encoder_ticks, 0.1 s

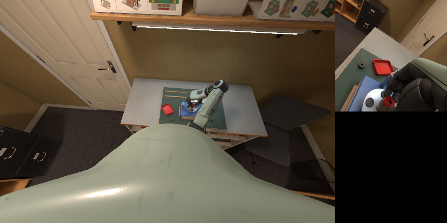R joints 32 30 74 38 -112 -96, 581 -184 149, 0 0 -100, 25 97 0, 16, tips 18 39 148, 31 73 149, 8 75 150, -13 52 67. Torso joints 833. Camera 95 2 915, 47 2 -88, 4 -100 0
2414,2390,2886,2481,779,955,16,18,39,148,31,73,149,8,75,150,-13,52,67,833

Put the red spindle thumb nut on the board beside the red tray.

2417,2387,2907,2486,774,980,1,19,54,143,30,66,147,8,67,147,-13,51,67,833
